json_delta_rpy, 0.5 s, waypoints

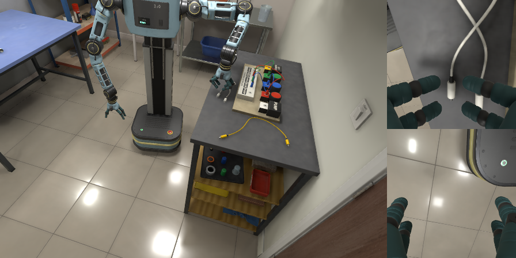R 203 -291 449, 0 0 -100, 0 100 0, 112, tips 19 -66 131, 19 66 131, -19 66 131, -19 -66 131. L 346 432 888, 0 0 -100, 39 92 0, 23, tips 19 20 109, 19 -20 109, -19 -19 109, -19 20 110. Base. Camera 1396 249 1612, -70 4 -72, -4 99 9

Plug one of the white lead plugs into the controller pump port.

{"right": {"position": {"x": 0.2, "y": 0.1, "z": 0.0}, "thumb": {"thumb_x": 0.0, "thumb_y": 0.1, "thumb_z": 0.0}, "index": {"index_x": 0.0, "index_y": -0.1, "index_z": 0.0}, "middle": {"middle_x": 0.0, "middle_y": -0.1, "middle_z": 0.0}, "ring": {"ring_x": 0.0, "ring_y": 0.1, "ring_z": 0.0}}, "left": {"position": {"x": -0.6, "y": 1.0, "z": -50.1}, "rotation": {"roll": -0.5, "pitch": -0.2, "yaw": 0.0}, "thumb": {"thumb_x": 0.0, "thumb_y": -0.3, "thumb_z": 0.1}, "index": {"index_x": 0.0, "index_y": -0.2, "index_z": 0.1}, "middle": {"middle_x": 0.0, "middle_y": 0.1, "middle_z": 0.1}, "ring": {"ring_x": 0.0, "ring_y": -0.1, "ring_z": 0.1}}, "base": {"forward": 0.1, "left": -0.1, "turn_left": 0.0}}
